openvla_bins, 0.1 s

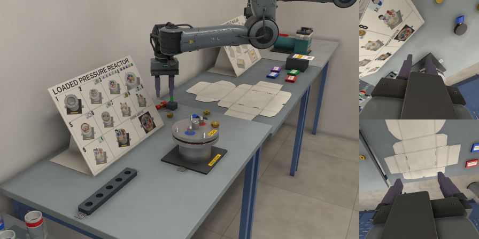R 332 -389 1779, -1 90 43, 46 -38 80, 94. L -54 -95 1399, -1 91 42, 99 -5 13, 36. Base. Camera 1510, 1 -90 -43

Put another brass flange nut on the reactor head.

128 128 128 128 128 128 255 124 120 135 127 94 114 109 128 128 128
